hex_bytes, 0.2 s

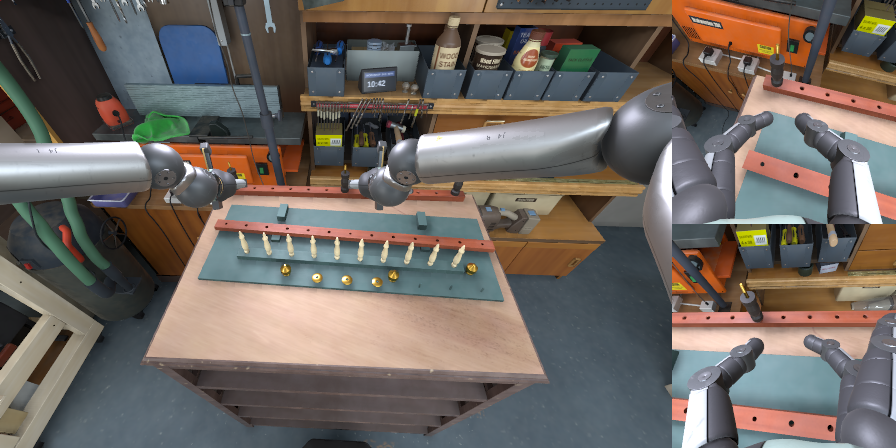R 95 503 601, -3 62 78, 100 0 3, 42, tips 0 -31 145, 23 96 135, 0 29 147, -23 102 130. L -291 506 598, -11 63 77, 99 0 15, 22, tips 0 21 145, 23 -103 129, 0 -19 147, -23 -103 129. Base. Head 3 48. Camera 647, 0 74 67, 100 0 0

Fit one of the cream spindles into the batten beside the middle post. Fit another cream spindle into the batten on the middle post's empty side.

6DB9706A979380685AAAD8008008008008008008008008008008008006FF8486CF800800800D16800800800800800800800800800800800800800800800800800
